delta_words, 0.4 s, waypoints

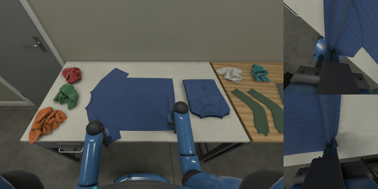R 199 777 340, -1 100 -1, 100 1 0, 4. L -219 776 239, -2 100 2, 85 0 53, 6. Base. Head 0 52. Camera 1624, 0 79 62, 100 0 0

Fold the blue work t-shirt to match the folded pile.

R near 26 tipaway 0 close 4 L near 27 tipaway 1 open 1 B500500500
